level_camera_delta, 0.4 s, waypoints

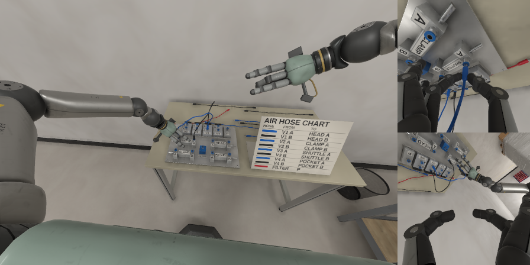R 199 240 408, -74 62 27, -61 -44 -66, 30, tips 0 -25 129, 23 103 129, 0 23 131, -23 102 129. L -124 601 498, 36 88 30, -64 0 77, 7, tips 0 15 144, 23 -78 145, 0 -9 146, -23 -78 145. Base. Head 6 49. Camera 1554, 0 76 65, 100 0 0

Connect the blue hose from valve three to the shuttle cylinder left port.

R500500500t500500500i500501500m500500500r500500501 L498506501500500501493t500484493i500502501m500526486r500501500 B500500500 E500499
